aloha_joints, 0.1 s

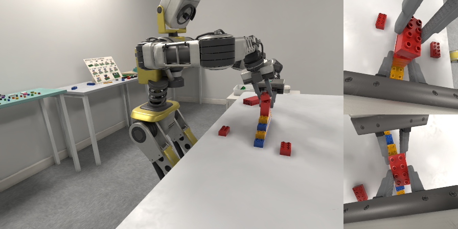R joints 91 25 -89 112 73 -75 0, 429 7 161, 31 25 -92, 95 -5 31, 31. L joints 64 44 -74 100 110 -55 -53, 436 41 112, -5 -76 -64, -100 6 0, 31. Torso joints 341. Base. Camera 476 -887 373, -45 84 -31, 89 45 -7
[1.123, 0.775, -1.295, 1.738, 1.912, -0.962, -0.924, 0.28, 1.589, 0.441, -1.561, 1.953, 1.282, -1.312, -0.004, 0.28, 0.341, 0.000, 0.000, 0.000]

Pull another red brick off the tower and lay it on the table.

[1.123, 0.776, -1.296, 1.739, 1.911, -0.960, -0.923, 0.19, 1.614, 0.439, -1.558, 1.990, 1.244, -1.330, 0.030, 0.19, 0.341, 0.000, 0.000, 0.000]
